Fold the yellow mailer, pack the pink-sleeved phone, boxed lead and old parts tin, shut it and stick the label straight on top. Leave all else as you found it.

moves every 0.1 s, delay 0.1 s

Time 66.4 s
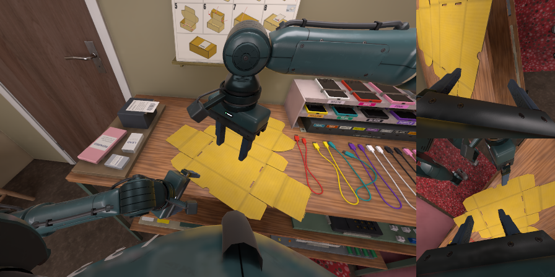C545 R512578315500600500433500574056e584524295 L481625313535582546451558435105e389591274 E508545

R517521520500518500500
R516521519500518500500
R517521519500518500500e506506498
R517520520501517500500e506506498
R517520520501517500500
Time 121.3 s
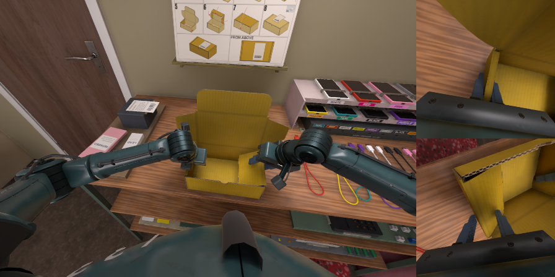C545 R540618333475587542408465516041e612576263 L483628344506590543599500485010e408584300 E508545

R502510501502501490500e494502508
hold
hold
hold
R501506500500501493503
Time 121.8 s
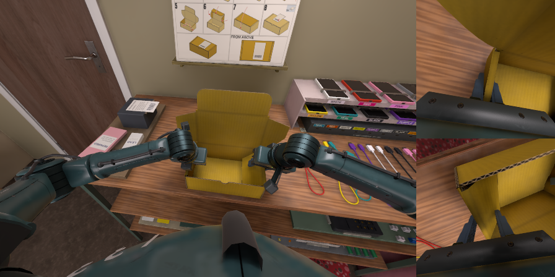C545 R540620333485588544404475516041e610576266 L484627344507590543599500485010e409584300 E508545

R500510500500501486505
R500510501500501483500
R501510501500501483500
R504508501500501484500
R507506500500500484493
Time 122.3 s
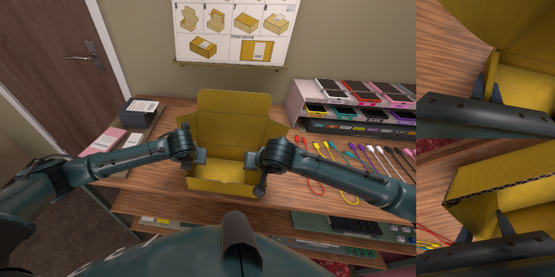C545 R539624333507589545402499517046e603578273 L484627344507590543599500485010e409584300 E508545

R508504500500500485500
R507503500500500487478
R506502500501500495500
R505502500503500504463
R504501500504500508500
